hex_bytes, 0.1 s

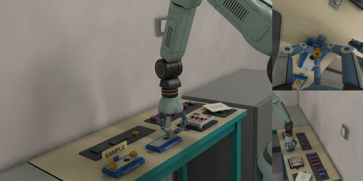R 96 460 1099, -1 100 1, 67 1 -74, 19, tips 0 -19 132, 15 8 132, -15 8 132. Base. Camera 485, -2 25 97, 100 8 0

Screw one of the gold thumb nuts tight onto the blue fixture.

7FF8078008007FF7A7F8D8007ED80C8218128137E381C81A800800800
